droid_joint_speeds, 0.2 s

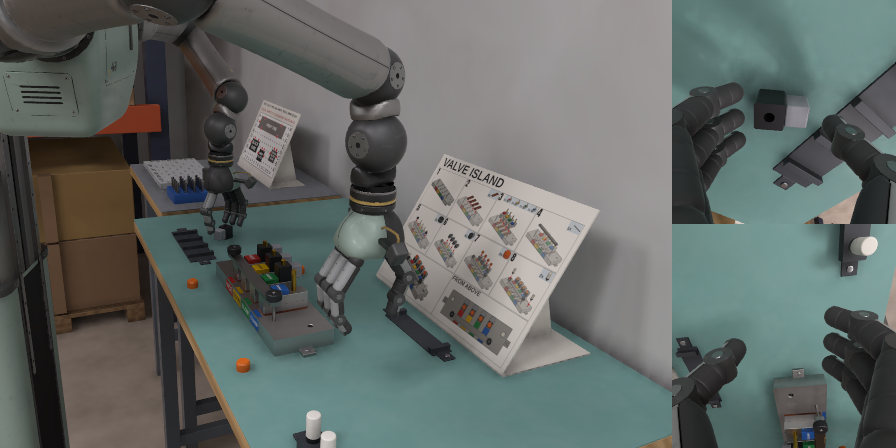R joints 107 53 -125 99 -67 7 -65, 521 -356 156, 0 0 -100, -95 -32 0, 64, tips 0 -41 145, 23 40 146, 0 40 147, -23 40 146. L joints 82 80 -124 133 -58 -28 -169, 265 350 42, -1 0 -100, -56 -83 0, 64, tips 0 41 145, 23 -40 146, 0 -40 147, -23 -40 146. Torso joints 868. Base. Camera 399 -1098 534, 10 94 -32, 100 -9 4

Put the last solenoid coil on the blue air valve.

[0.00, 0.01, 0.00, 0.01, 0.00, 0.00, 0.00, 0.49, 0.000, 0.000, 0.000, 0.000, 0.000, 0.000, 0.000, 0.000, 0.000, 0.000, 0.000, 0.000, -0.13, -0.09, -0.04, -0.11, 0.18, -0.06, -0.08, 0.49, 0.000, 0.000, 0.000, 0.000, 0.000, 0.000, 0.000, 0.000, 0.000, 0.000, 0.000, 0.000, 0.000, 0.000, 0.000, 0.00]
